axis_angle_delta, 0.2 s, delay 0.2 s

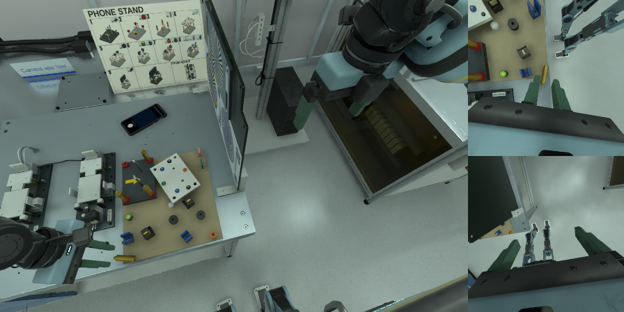R 394 -179 348, 0 0 -100, 0 -100 0, 110. L 324 329 90, -12 -36 -93, -94 33 0, 24. Base. Camera 195 80 655, 46 -18 -87, -30 -95 4

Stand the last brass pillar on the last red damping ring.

right position: 0.0 0.0 0.0
left position: 0.0 0.0 -3.6; rotation: 0.47 -0.62 0.62 0.2
base: 0.0 0.0 0.0
